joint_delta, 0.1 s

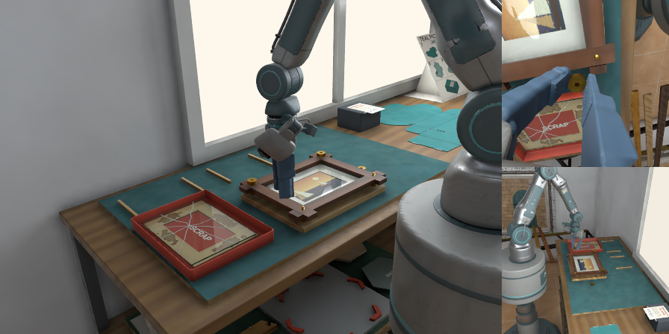R joints -34 24 130 6 30 -47, 348 232 104, -7 2 -100, -97 25 7, 23. Torso joints 227. Base. Camera -416 672 557, 83 -39 -40, -45 -89 -6

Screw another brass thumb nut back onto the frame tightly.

R474501527516483420493 B500500500
